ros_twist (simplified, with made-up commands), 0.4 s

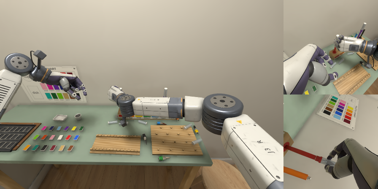R 722 131 184, 93 -18 -31, 21 98 6, 4, tips 15 33 124, 18 59 125, 7 45 63, -10 43 56, -22 42 51. L 585 280 262, -25 -57 -78, -95 31 8, 13, tips 15 -27 124, 15 -66 126, 6 -43 74, -10 -40 66, -21 -39 60. Base. Camera 138 1 557, 84 1 -55, 1 -100 0

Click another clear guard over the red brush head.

right_twist: {linear: {x: 0.015, y: 0.005, z: 0.004}, angular: {x: 0.00, y: 0.00, z: 0.00}}
right_gripper: {position: 0.000}
right_thumb: {thumb_x: 0.000, thumb_y: 0.000, thumb_z: 0.000}
right_index: {index_x: 0.000, index_y: 0.000, index_z: 0.000}
right_middle: {middle_x: 0.000, middle_y: 0.000, middle_z: 0.000}
right_ring: {ring_x: 0.000, ring_y: 0.000, ring_z: 0.000}
right_little: {little_x: 0.000, little_y: 0.000, little_z: 0.000}
left_twist: {linear: {x: 0.000, y: 0.000, z: 0.000}, angular: {x: 0.00, y: 0.00, z: 0.00}}
left_gripper: {position: 0.013}
left_thumb: {thumb_x: 0.000, thumb_y: 0.000, thumb_z: 0.000}
left_index: {index_x: 0.000, index_y: 0.000, index_z: 0.000}
left_middle: {middle_x: 0.000, middle_y: 0.000, middle_z: 0.000}
left_ring: {ring_x: 0.000, ring_y: 0.000, ring_z: 0.000}
left_little: {little_x: 0.000, little_y: 0.000, little_z: 0.000}
cmd_vel: {linear: {x: 0.000, y: 0.000}, angular: {z: 0.000}}
